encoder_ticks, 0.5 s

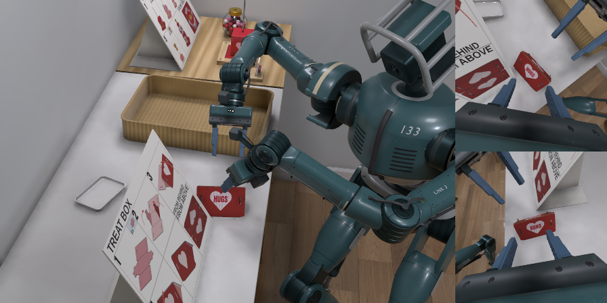R joints 76 111 -66 136 -69 55 -16, 341 -320 127, 50 41 -76, 64 -76 1, 60. L joints 86 -6 -70 73 -87 76 -23, 423 -212 131, -10 -56 -83, -99 17 0, 60. Torso joints 258. Base. Camera 1417 641 1134, -61 -55 -57, -69 73 4
2913,3306,1295,3601,1262,2670,1869,60,3022,1979,1246,2874,1056,2911,1788,60,258,0,0,2048

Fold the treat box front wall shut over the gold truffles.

done
